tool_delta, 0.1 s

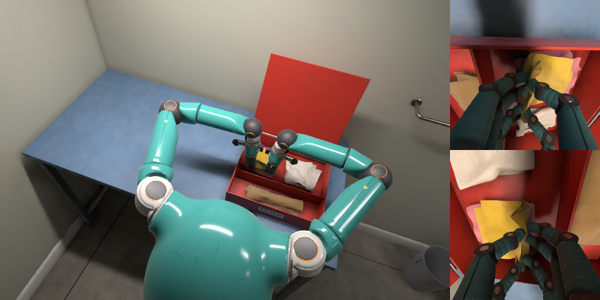R 260 973 664, -6 98 17, -33 14 -93, 0, tips 0 -8 145, 12 9 145, -12 6 147. L 191 973 690, 16 98 8, 34 -14 93, 0, tips 0 12 145, 12 -2 145, -12 0 146. Base. Camera 1053, 6 79 61, 100 -7 0

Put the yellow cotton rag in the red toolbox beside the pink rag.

R501504511494500501500t500514493i500493497m500488494 L501497511506500499500t500487494i500509496m500511494 B500500500
